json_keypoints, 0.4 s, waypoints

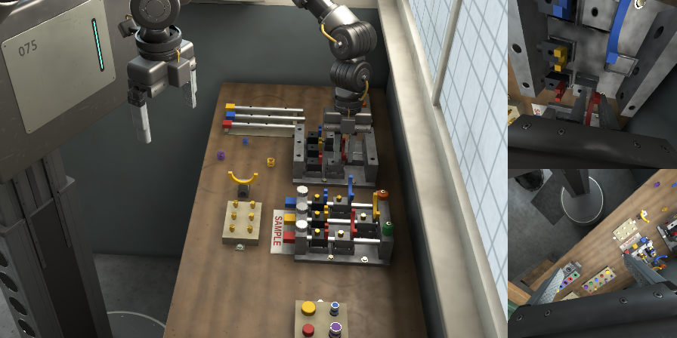R 312 42 406, 0 0 -100, 0 100 0, 110. L 444 509 71, 11 -20 -97, 88 48 0, 22. Base. Camera 875 -576 964, -42 65 -63, 84 54 0
{"right": {"points": [311.5, 41.7, 525.6, 312.0, -22.9, 405.5, 311.6, 107.1, 405.8]}, "left": {"points": [431.6, 533.5, 187.6, 462.8, 519.2, 70.8, 426.2, 499.3, 70.9]}, "base": [0.0, 0.0, 0.000]}

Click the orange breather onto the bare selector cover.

{"right": {"points": [311.3, 42.0, 525.6, 311.9, -22.6, 405.5, 311.5, 107.4, 405.8]}, "left": {"points": [427.7, 543.9, 240.9, 459.2, 532.2, 123.8, 423.9, 510.1, 123.9]}}
